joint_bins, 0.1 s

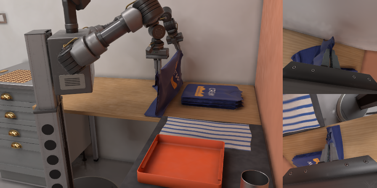R joints 123 12 -105 107 -69 26 122, 471 -64 257, 2 5 -100, -91 42 0, 5. L joints 112 33 -116 51 -74 2 -5, 722 491 258, 37 26 -89, 88 -40 25, 5. Torso joints 699. Base. Camera 222 -1460 628, 11 94 -33, 99 -12 -4

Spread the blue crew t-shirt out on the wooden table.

130 128 126 126 130 130 126 15 128 127 128 126 128 129 127 14 128 128 128 128
